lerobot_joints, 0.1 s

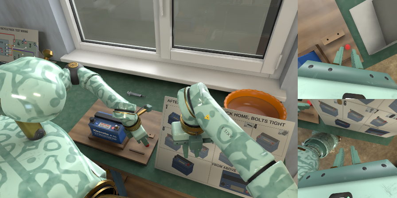R joints 129 64 -91 129 -112 123 -16, 402 -263 228, 0 -1 -100, 63 -77 1, 21. L joints 105 13 -100 113 -137 93 50, 453 -24 64, 25 -12 -96, -43 -90 0, 24. Torso joints 198. Base. Camera 56 -415 772, 57 49 -66, 60 -80 -8
{"right_j1.pos": 129.1, "right_j2.pos": 64.0, "right_j3.pos": -91.5, "right_j4.pos": 128.7, "right_j5.pos": -112.0, "right_j6.pos": 123.2, "right_j7.pos": -15.9, "right_grip.pos": 19, "left_j1.pos": 105.0, "left_j2.pos": 13.4, "left_j3.pos": -99.5, "left_j4.pos": 113.4, "left_j5.pos": -137.2, "left_j6.pos": 92.6, "left_j7.pos": 49.9, "left_grip.pos": 22, "t1.pos": 198.4, "forward.pos": 0.0, "left.pos": 0.0, "turn_left.pos": 0.0}

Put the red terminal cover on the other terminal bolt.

{"right_j1.pos": 129.1, "right_j2.pos": 64.0, "right_j3.pos": -91.5, "right_j4.pos": 128.7, "right_j5.pos": -112.0, "right_j6.pos": 123.2, "right_j7.pos": -15.9, "right_grip.pos": 19, "left_j1.pos": 103.2, "left_j2.pos": 13.2, "left_j3.pos": -100.5, "left_j4.pos": 112.0, "left_j5.pos": -138.6, "left_j6.pos": 90.7, "left_j7.pos": 49.7, "left_grip.pos": 22, "t1.pos": 198.4, "forward.pos": 0.1, "left.pos": -0.1, "turn_left.pos": 0.0}
